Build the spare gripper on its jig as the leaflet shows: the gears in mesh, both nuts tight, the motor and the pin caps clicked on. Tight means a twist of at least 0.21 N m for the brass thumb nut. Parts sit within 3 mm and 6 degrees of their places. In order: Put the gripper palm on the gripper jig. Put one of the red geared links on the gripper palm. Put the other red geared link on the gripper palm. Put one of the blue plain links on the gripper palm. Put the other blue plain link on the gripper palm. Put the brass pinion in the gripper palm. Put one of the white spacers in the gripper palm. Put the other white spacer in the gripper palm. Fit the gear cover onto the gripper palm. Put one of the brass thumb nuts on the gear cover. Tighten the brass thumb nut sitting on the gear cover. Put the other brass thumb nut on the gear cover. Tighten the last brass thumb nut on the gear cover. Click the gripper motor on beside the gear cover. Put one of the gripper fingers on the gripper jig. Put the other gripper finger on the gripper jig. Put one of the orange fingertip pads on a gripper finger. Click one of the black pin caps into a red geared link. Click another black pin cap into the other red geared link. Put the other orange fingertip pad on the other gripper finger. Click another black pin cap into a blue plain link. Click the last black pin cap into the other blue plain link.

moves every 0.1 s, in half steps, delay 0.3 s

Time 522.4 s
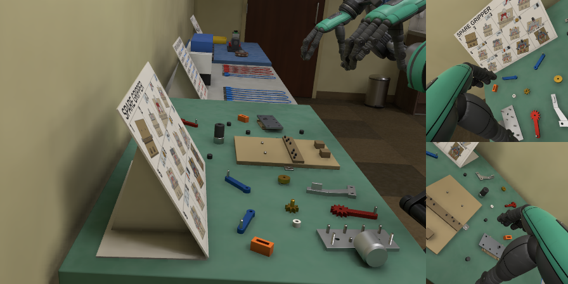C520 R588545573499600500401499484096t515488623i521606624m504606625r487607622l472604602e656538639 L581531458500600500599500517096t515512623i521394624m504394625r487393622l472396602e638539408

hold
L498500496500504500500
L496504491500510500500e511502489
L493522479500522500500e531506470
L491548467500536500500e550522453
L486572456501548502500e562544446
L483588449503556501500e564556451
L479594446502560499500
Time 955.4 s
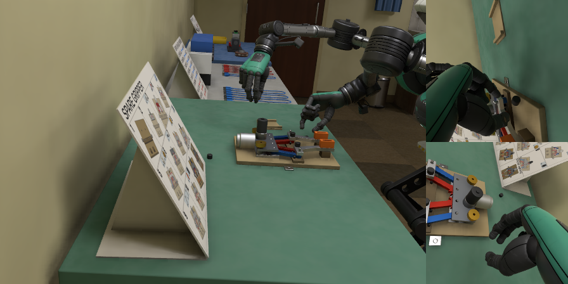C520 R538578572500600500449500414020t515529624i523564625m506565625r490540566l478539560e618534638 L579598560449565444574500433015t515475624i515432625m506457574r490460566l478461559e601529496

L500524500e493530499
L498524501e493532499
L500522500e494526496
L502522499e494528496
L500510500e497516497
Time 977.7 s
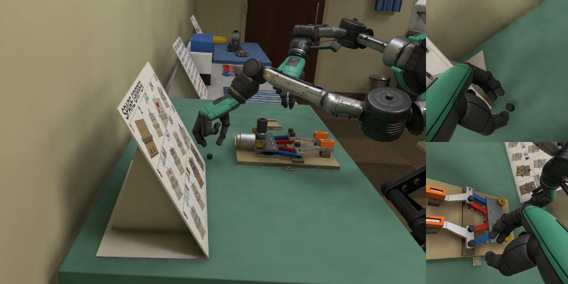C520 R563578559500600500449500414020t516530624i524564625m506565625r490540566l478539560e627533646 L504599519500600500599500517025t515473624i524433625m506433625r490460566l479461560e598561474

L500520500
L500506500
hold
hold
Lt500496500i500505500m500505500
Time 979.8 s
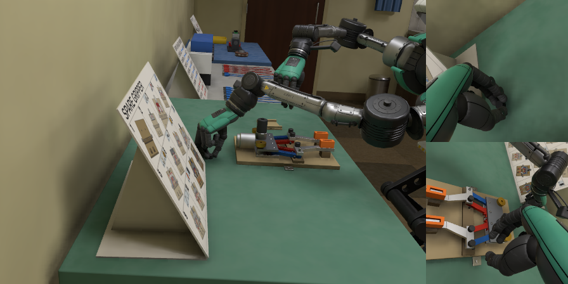C520 R563578559500600500449500414020t516530624i524564625m506565625r490540566l478539560e627533646 L504607519500600500598500517006t515465624i524446626m506442626r490460562l479461556e599564475

L502490499t500491498r500499497l500499498
L500482500
L500472500
L500468500r500499499l500499499
L500468500
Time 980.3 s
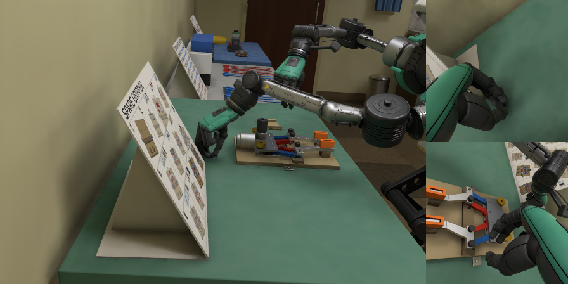C520 R563578559500600500449500414020t516530624i524564625m506565625r490540566l478539560e627533646 L504606519500600500598500517006t516466624i524447626m506443626r490460558l479460553e599564474

L502478499
L502488499t499491497r499499499l500499499
hold
hold
hold
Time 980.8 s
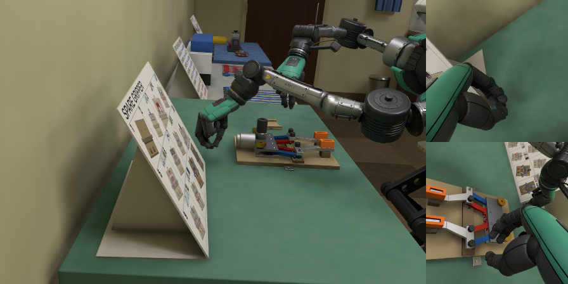C520 R563578559500600500449500414020t516530624i524564625m506565625r490540566l478539560e627533646 L504600519500600500598500517006t516466624i524447626m506443626r490459557l478459551e598561475

L503480501
L511462500
L540454498
L575460497e511506433
L604474494e519516416
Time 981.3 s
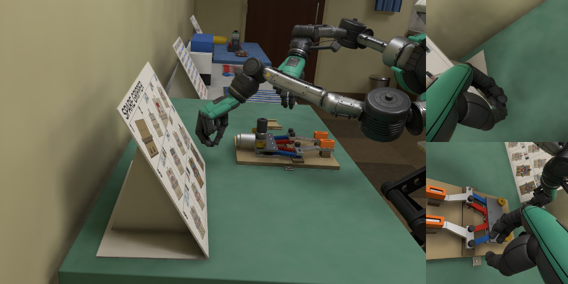C520 R563578559500600500449500414020t516530624i524564625m506565625r490540566l478539560e627533646 L504597519500600500598500517006t515466624i524447625m506443626r490458556l478458551e598561474

L621488493t500489497m500507497r500499500e524524418
L629500492t500488496i499504498m500508496e529530425
L630500494t500487496e529524436
L628500494m499508496
L621502495500500496500i499503499
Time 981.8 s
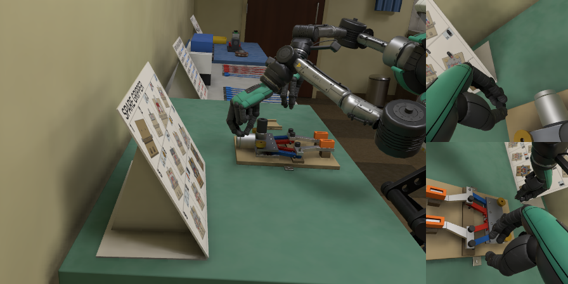C520 R563578559500600500449500414020t516530624i524564625m506565625r490540566l478539560e627533646 L528590518499600500598501518005t515465624i524447625m507443626r490457556l478458551e601563458

L606506495
L587508496
L558516498
L532522498
L513516499
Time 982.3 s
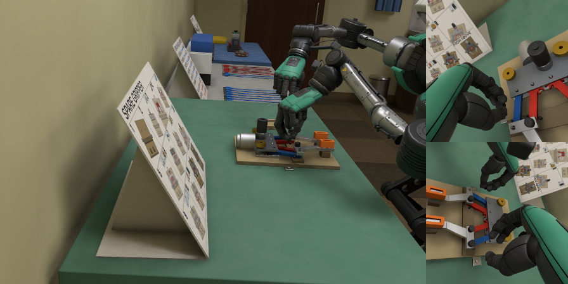C520 R563578559500600500449499414020t516530624i524564625m506565625r490540566l478539560e627533646 L558590517499600501598501518005t515465624i523447625m506443625r490457556l478458551e609569445

L504506500
hold
hold
L501504502
L501508502
L500510500e502498495
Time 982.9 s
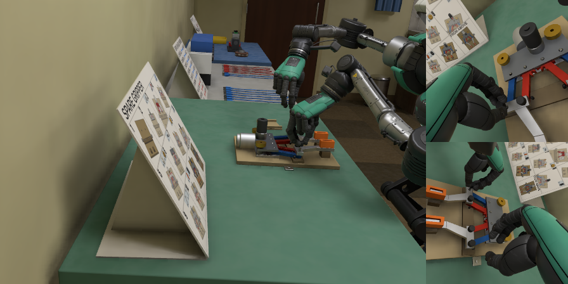C520 R563578559500600500449500414020t516530624i524564625m506565625r490540566l478539560e627533646 L564594516500600501598499518005t515465624i523447625m506443625r490457556l478458551e611572442

L499508498
hold
L502502499
L503502501
hold
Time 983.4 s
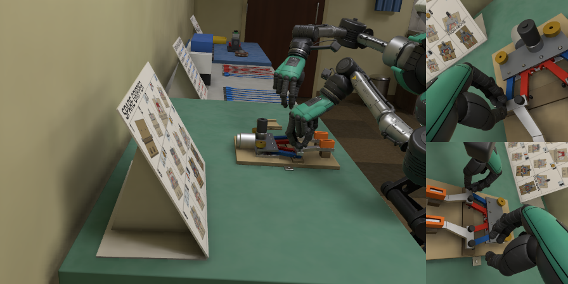C520 R563578559500600500449500414020t516530624i524564625m506565625r490540566l478539560e627533646 L564596516501600500598499518005t515465624i523447625m506443625r490457556l478458551e611572442

L501500502
L499500503
L498502501
hold
L499504498
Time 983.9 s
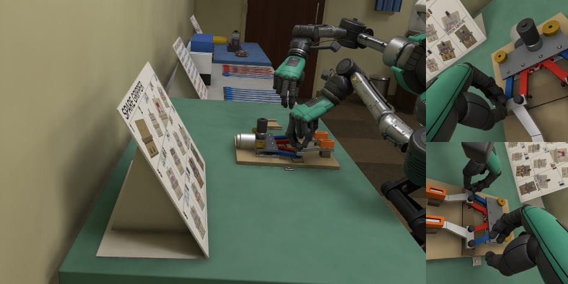C520 R563578559500600500449500414020t516530624i524564625m506565625r490540566l478539560e627533646 L564596517501600501598499518005t515465624i523447625m506443626r490457556l478458551e611572442

L502508499
L502510499
L502508499
L502508499
hold
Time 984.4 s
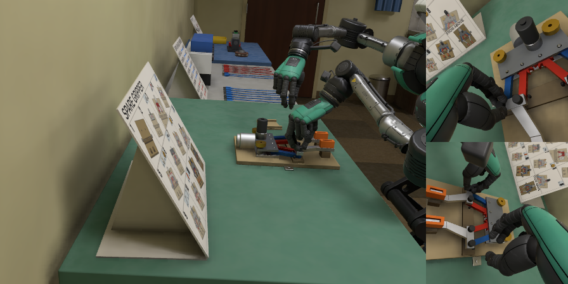C520 R563578559500600500449500414020t516530624i524564625m506565625r490540566l478539560e627533646 L564597517500600501598499517005t515465624i523447625m506443625r490457556l478458551e611573442

hold
R500500500 L502502499
L502498499
L500494500
L500492500
hold
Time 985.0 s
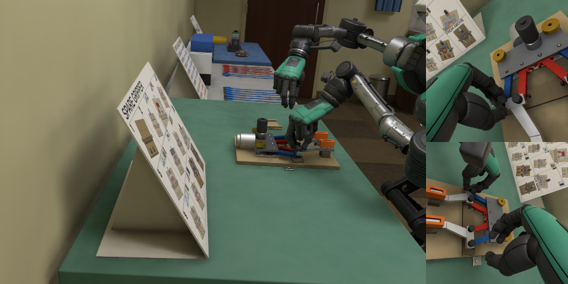C520 R563578560500600500449500414020t516530624i524564625m506565625r490540566l478539560e627533646 L564597517500600501598500517005t515465624i523447625m506443625r490457556l478458551e612573442

hold
L502496499
Lt499488496i500503499m499509496
R501498502 L502498499t499491497i500502499m500507497
R503486512 L502502499t500497499i500501500m500503499
R503474527 L502506499t500501500i499500500m501500500
R501476558 Lt500501500i499499500m500499500
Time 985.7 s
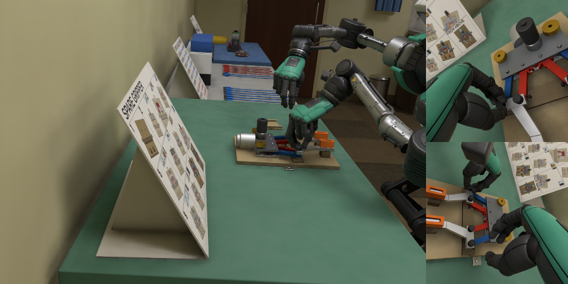C520 R563578560500600500449500414020t516530624i524564625m506565625r490540566l478539560e627533646 L564597517501600500598499517005t515465624i524447625m506442625r490457556l478458551e611572442

R499488587e544512533 Lt500502500i499498500m500498500
R501500597e550516536 L501496502t500502500i500497500m500498500
R501506586e542516528 L500488500t500505500i500492500m500494500r500501501l500501501
R502518558 L500474496t500504500i500490499m500495499r500501502l501503503
R500522530 L498456486t500502500i500493500r500502506l501503504
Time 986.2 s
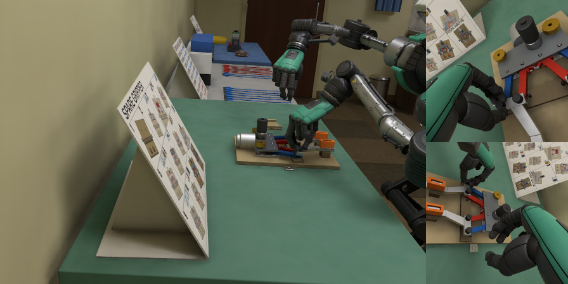C520 R563574571499600500449499414020t516530624i524564625m506565625r490540566l478539560e633535650 L564597516500600501598499517009t515467624i523445626m507441626r490457556l478458551e612573442

R500516511 L496440460500502500500m500499500r500501504l501501505
R502506504502500499500 L496434434r500502504l500500503
L497436425r500502503l500500502e526464448
L497444430498500501500r500501503l500500502
L496466450
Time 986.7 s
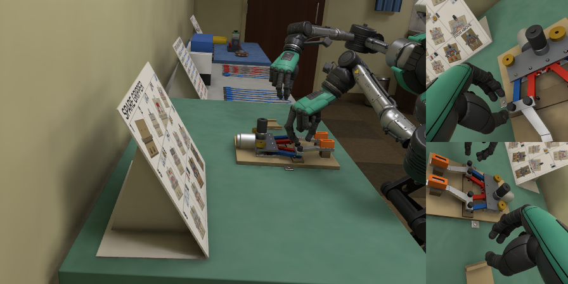C520 R563578585500600499449499414020t516530624i524564625m506565625r490540566l478539560e640539655 L564589513500600501599499517021t515471624i523435625m507435625r490459561l478461555e612570440

L496488469r500500502l501500502
L498500486r500499502
hold
Ll500500501
L501500502
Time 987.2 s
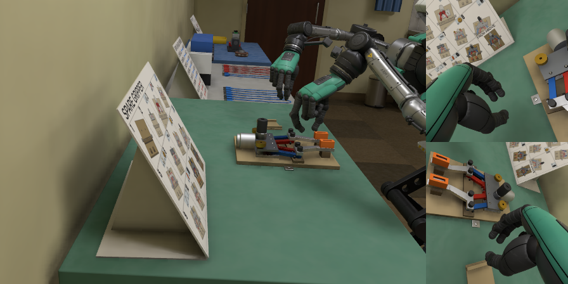C520 R563578585500600500449500414020t516530624i524564625m506565625r490540566l478539560e640538655 L563578498500600500599500517021t515471624i523435626m507435626r490461564l478461558e617564430

hold
hold
hold
hold
hold
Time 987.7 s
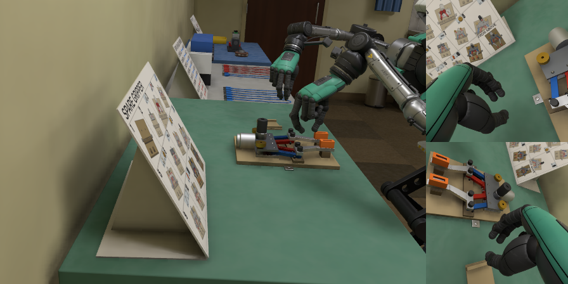C520 R563578585500600500449500414020t516530624i524564625m506565625r490540566l478539560e640538655 L563578497500600500599500517021t515471624i523435626m507435626r490460566l478461560e618564430

hold
hold
hold
hold
hold
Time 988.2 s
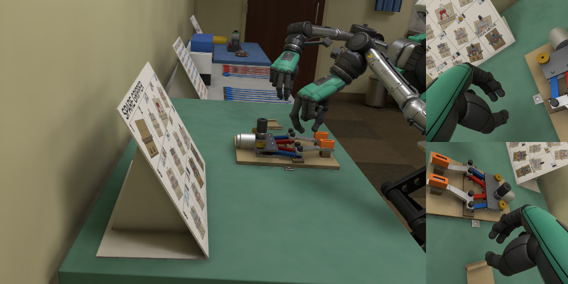C520 R563578585500600500449500414020t516530624i524564625m506565625r490540566l478539560e640538655 L563578497500600500599500517021t515471624i523435626m507435626r490460566l478461560e618564430

hold
hold
hold
hold
hold
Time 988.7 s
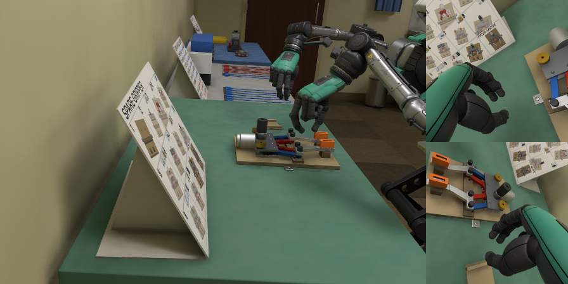C520 R563578585500600500449500414020t516530624i524564625m506565625r490540566l478539560e640538655 L563578497500600500599500517021t515471624i523435626m507435626r490460566l478461560e618564430

done
